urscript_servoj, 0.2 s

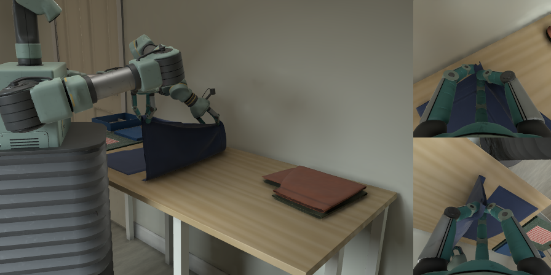R joints 103 -10 -81 93 -117 118 121, 350 151 230, 0 0 -100, -56 83 0, 0, tips 0 -12 148, 4 3 148, -5 3 149. L joints 83 60 -88 90 -141 55 -26, 682 406 137, 74 1 -67, 38 -83 40, 9, tips 0 -4 139, 12 -12 149, -13 -11 149. Torso joints 323. Base. Camera 262 -1154 519, 22 94 -27, 97 -23 1
servoj([1.7961, -0.1702, -1.4084, 1.6227, -2.0448, 2.0652, 2.1067]) # right
rq_move(255) # right
set_thumb([0.000, -0.012, 0.148]) # right
set_index([0.004, 0.003, 0.148]) # right
set_middle([-0.005, 0.003, 0.149]) # right
servoj([1.4465, 1.0418, -1.5405, 1.5763, -2.4568, 0.9560, -0.4492]) # left
rq_move(238) # left
set_thumb([0.000, -0.004, 0.139]) # left
set_index([0.012, -0.012, 0.149]) # left
set_middle([-0.013, -0.011, 0.149]) # left
set_torso([0.323])
set_base([0.000, 0.000, 0.0000])

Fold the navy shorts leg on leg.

servoj([1.7951, -0.1216, -1.4152, 1.6466, -2.0397, 2.0656, 2.0875]) # right
rq_move(169) # right
set_thumb([0.000, 0.020, 0.125]) # right
set_index([-0.032, -0.019, 0.110]) # right
set_middle([0.033, -0.020, 0.110]) # right
servoj([1.4490, 0.9900, -1.5388, 1.5476, -2.4703, 0.9730, -0.4363]) # left
rq_move(255) # left
set_thumb([0.000, -0.007, 0.137]) # left
set_index([0.010, -0.006, 0.147]) # left
set_middle([-0.010, -0.006, 0.147]) # left
set_base([-0.008, 0.011, 0.0042])
